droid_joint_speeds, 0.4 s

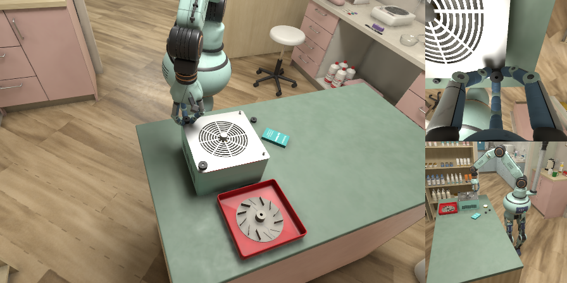R joints 118 36 97 5 49 91, -249 -470 1005, 0 0 -100, -85 53 0, 19, tips 0 -17 146, 16 9 146, -15 9 146. Torso joints 318. Base. Camera -414 -1051 1560, 28 62 -74, 94 -34 7

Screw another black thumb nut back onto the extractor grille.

[0.00, -0.01, 0.02, 0.01, -0.03, 2.23, 0.97, 0.000, -0.016, 0.008, 0.019, 0.012, 0.012, -0.018, 0.011, 0.012, 0.000, 0.000, 0.000, 0.000]
